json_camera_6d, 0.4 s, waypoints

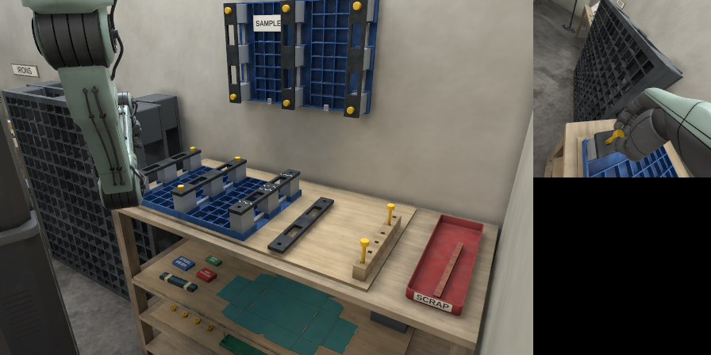R -496 -67 1375, 5 91 42, -27 -39 88, 11, tips 19 39 148, 30 69 149, 9 70 150, -13 52 68. Base. Camera 1447, -3 -92 -40
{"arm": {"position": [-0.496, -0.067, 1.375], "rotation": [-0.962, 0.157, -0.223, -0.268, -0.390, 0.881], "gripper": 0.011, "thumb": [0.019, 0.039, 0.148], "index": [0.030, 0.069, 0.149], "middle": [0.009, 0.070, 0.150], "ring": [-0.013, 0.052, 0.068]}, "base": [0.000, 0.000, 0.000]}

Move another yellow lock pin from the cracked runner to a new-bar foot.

{"arm": {"position": [-0.495, -0.034, 1.390], "rotation": [-0.962, 0.157, -0.222, -0.268, -0.394, 0.879], "gripper": 0.000, "thumb": [0.021, 0.063, 0.139], "index": [0.028, 0.058, 0.145], "middle": [0.008, 0.056, 0.143], "ring": [-0.013, 0.052, 0.068]}, "base": [0.000, 0.000, 0.000]}
